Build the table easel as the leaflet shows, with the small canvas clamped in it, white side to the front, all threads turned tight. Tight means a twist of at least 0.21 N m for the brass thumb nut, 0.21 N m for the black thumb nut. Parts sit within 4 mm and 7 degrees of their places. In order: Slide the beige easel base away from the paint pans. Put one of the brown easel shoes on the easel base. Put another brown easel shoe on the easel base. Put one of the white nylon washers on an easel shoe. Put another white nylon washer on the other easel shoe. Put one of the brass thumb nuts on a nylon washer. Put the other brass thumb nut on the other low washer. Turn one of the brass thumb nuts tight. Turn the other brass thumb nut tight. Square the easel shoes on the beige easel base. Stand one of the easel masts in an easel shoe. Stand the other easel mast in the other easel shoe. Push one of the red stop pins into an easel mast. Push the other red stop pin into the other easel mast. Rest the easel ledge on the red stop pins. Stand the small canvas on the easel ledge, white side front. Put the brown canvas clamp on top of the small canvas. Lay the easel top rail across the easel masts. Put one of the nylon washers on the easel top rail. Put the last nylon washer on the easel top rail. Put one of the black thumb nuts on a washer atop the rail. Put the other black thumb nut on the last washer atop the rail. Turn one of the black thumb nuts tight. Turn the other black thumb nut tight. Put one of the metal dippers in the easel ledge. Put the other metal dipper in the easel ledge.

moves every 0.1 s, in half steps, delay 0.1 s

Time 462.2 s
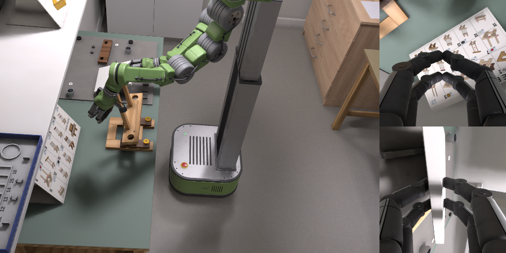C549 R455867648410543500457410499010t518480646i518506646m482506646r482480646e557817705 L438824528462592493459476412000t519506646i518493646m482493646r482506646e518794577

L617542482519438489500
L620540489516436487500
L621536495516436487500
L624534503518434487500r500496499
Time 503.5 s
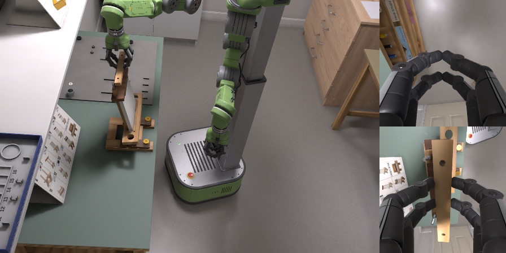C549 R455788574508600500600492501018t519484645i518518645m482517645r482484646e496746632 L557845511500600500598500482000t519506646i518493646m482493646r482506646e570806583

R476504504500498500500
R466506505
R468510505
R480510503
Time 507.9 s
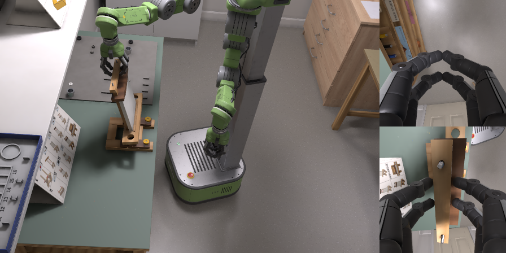C549 R450798574509600500600491502028t519479646i518523646m482522646r482479646e493753632 L557845511500600500598500482000t519506646i518493646m482493646r482506646e570806583

R501488504i500501500m500501500
R501466504t500499501i500501501
R519454505m500501501
R551456504
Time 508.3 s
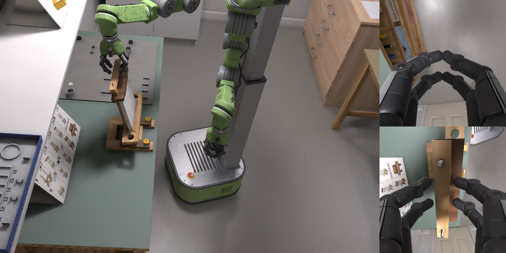C549 R450794574509600500600491502031t519477646i518523646m482523646r482477646e493751631 L557845511500600500598500482000t519506646i518493646m482493646r482506646e570806583

R574466505t500499500r500499500
R578472504
R559480503
R529490504
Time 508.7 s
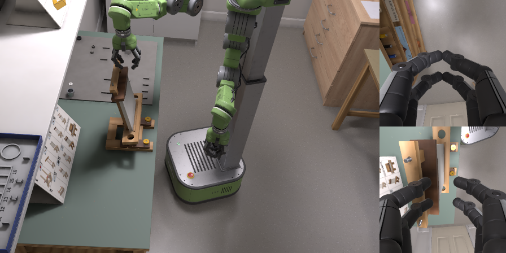C549 R464787574509600499600492502032t519476647i518524647m482524647r482476646e501748634 L557845511500600500598500482000t519506646i518493646m482493646r482506646e570806583

hold
Lr500496499
hold
hold
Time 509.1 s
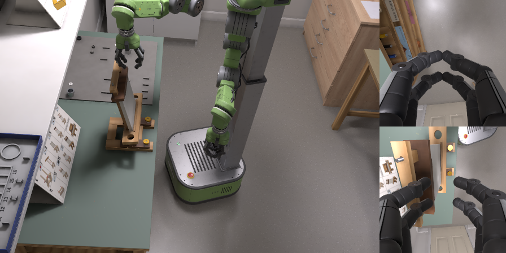C549 R465787574509600500600491502032t519476647i518524647m482524647r482476646e502747634 L557845511500600500598500482000t519506646i518493646m482493646r482506646e570806583

Lr500496498
R507498503
hold
hold
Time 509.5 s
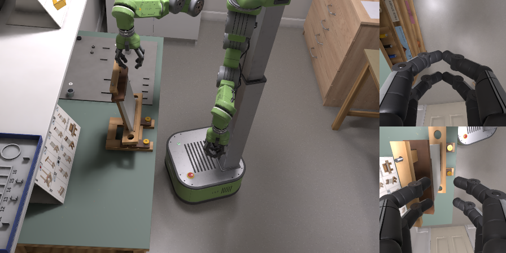C549 R466787574509600500600491502032t519476647i518524647m482524647r482476646e503747634 L557845511500600500598500482000t519506646i518493646m482493646r482506646e570806583

hold
Ri500501500m500501500
Rt500493502i500507502m500507502r500493502
Rt500480504i500523504m500523504r500477504
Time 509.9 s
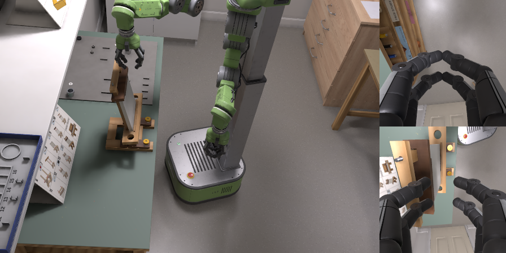C549 R465787574509600500600491502032t519476647i518524647m482524647r482476646e503747634 L557845511500600500598500482000t519506646i518493646m482493646r482506646e570806583

Rt500463503i500535503m500536503r500463503
Rt500461499i500543498m500543498r500461499
R503498504t500470496r500469496
Rt500484496
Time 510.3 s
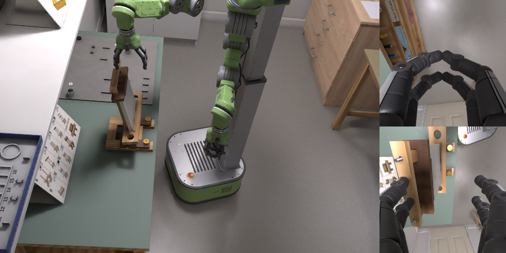C549 R466787574509600500600491502110t519437650i518562650m482563650r482439650e503747634 L557845511500600500598500482000t519506646i518493646m482493646r482506646e570806583

Rt500493498
Lr500497499
hold
R499498504498502500500t500506500i500498500m500498500r500502500
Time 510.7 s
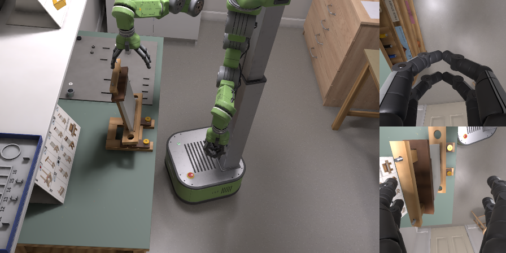C549 R466787574509600500600491502126t519426647i518573647m482573647r482426647e503747634 L557845511500600500598500482000t519506646i518493646m482493646r482506646e570806583

R475496506495510507500t500513500i500492500m500492500r500508500
R447494510488520514500i500489500m500489500r500512500 Lr500497498
R418490521481530523500t500509499i500489499m500490499r500511499e479542522
R398486536474540530500t500506499i500490499m500491499r500511499e481546535 Le500500498
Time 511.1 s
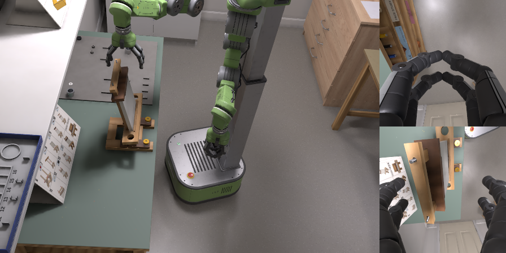C549 R458786574502600494600497493110t519438647i518564647m482564648r482436647e501751635 L557845511500600500598500482000t519506646i518493646m482493646r482506646e570806583

R395480553471546533500t500505500i500489500m500490500r500511500
R404476570469546533500t500505500i500488500m500489500r500512500
R416480586469548533500t500505500i500488500m500489500r500513500
R430488598472546529500t500507500i500488497m500489499r500512496
